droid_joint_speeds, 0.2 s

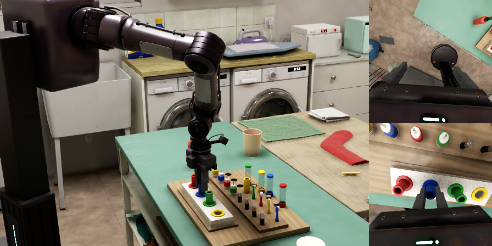R joints 70 66 -120 102 -44 -17 133, 338 -334 83, 0 0 -100, -19 -98 0, 22. L joints -1 135 22 124 -73 46 141, 369 299 534, 0 0 -100, 0 -100 0, 110. Torso joints 921. Base. Camera -718 -1385 809, 65 69 -32, 72 -69 -3

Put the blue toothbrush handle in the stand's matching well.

[0.00, 0.00, 0.00, 0.00, 0.00, 0.00, 0.00, 0.68, 0.00, 0.00, 0.00, 0.00, 0.00, 0.00, 0.00, 0.00, 0.000, 0.000, 0.000, 0.00]
